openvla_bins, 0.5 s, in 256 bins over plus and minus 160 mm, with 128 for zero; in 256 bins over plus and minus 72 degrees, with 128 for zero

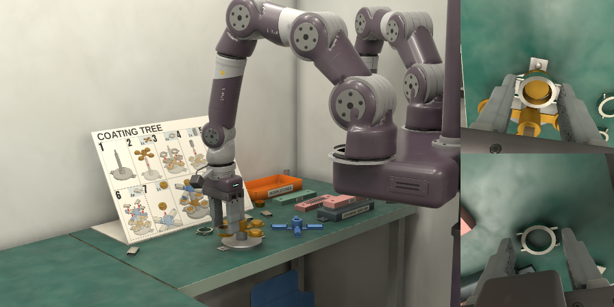R 392 114 1830, 2 98 21, 90 -11 42, 56. L -11 170 1455, 7 97 23, -65 -13 74, 48. Base. Camera 519, -3 -98 -20

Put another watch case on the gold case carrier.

129 137 129 128 128 128 152 128 133 129 128 128 128 104 128 128 128
